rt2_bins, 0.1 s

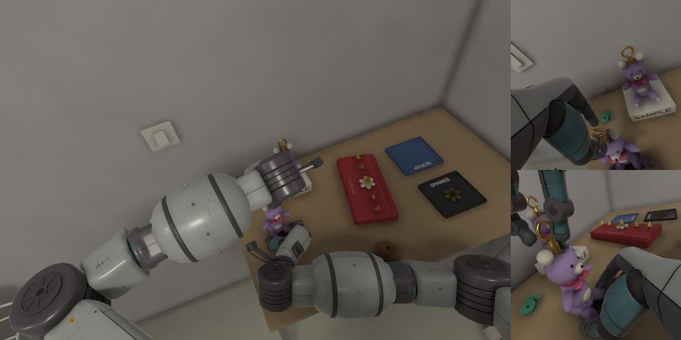R 565 352 18, 55 45 -71, 64 -77 1, 39, tips 25 18 153, 22 99 154, 9 55 79. L 595 379 164, 0 0 -100, -71 -70 0, 15, tips 22 -33 153, 23 -83 155, 9 -54 92. Base. Camera 128 224 872, 61 22 -76, 15 -98 -16

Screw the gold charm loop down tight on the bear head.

0 128 128 128 128 128 128 204 128 128 128 128 128 128 128 128 128 128 128 128 128 128 126 234 127 126 128 128 130 128 128 128 128 128 128 128
